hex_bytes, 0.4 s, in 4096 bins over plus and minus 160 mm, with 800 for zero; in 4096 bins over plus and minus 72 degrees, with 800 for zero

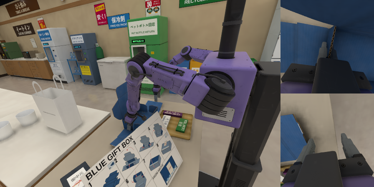R 119 607 1145, 0 100 -1, 46 0 89, 74. L -129 609 734, -24 96 12, 46 0 89, 7. Base. Camera 637, -4 43 90, 100 9 0

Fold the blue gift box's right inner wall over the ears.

8057FD81980080080037B800800800800800800F07800800800
